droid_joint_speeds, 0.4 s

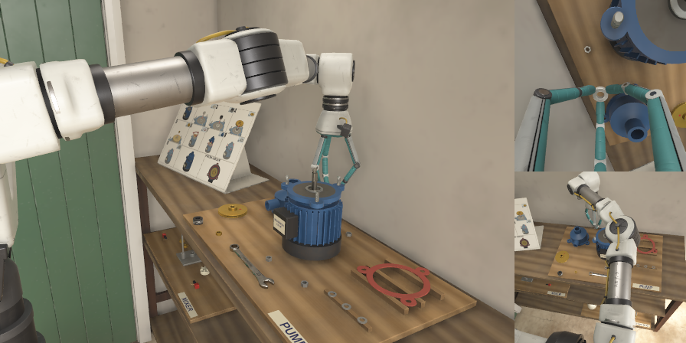R joints 103 -1 -105 50 106 -84 -84, 736 36 100, 0 -1 -100, -69 73 -1, 21, tips 0 -16 199, 14 8 199, -16 9 199. Torso joints 301. Camera 176 -742 460, 40 86 -31, 91 -42 1

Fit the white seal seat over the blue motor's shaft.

[0.38, 0.52, 0.10, 0.87, 0.14, -0.14, 0.35, 0.97, 0.000, 0.000, 0.000, -0.005, 0.001, -0.001, 0.002, -0.002, -0.001, 0.003]
